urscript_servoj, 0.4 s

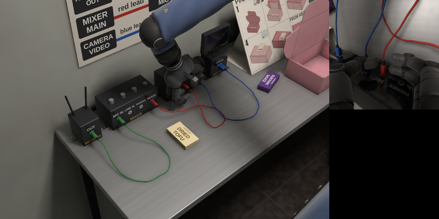R joints 109 7 -133 92 -75 5 66, 825 -138 41, 14 -45 -88, -18 86 -47, 25, tips 0 -24 159, 15 23 160, -15 23 160. Torso joints 705. Base. Camera -38 435 903, 64 -35 -68, -48 -88 0
servoj([1.8957, 0.1293, -2.3238, 1.6022, -1.3021, 0.0813, 1.1549])
rq_move(214)
set_thumb([0.000, -0.024, 0.159])
set_index([0.015, 0.023, 0.160])
set_middle([-0.015, 0.023, 0.160])
set_torso([0.705])
set_base([0.000, 0.000, 0.0000])

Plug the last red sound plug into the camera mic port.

servoj([1.9389, 0.1314, -2.3005, 1.6638, -1.3211, 0.0982, 1.1976])
rq_move(215)
set_index([0.015, 0.022, 0.160])
set_middle([-0.015, 0.022, 0.160])
set_base([0.000, 0.000, 0.0005])
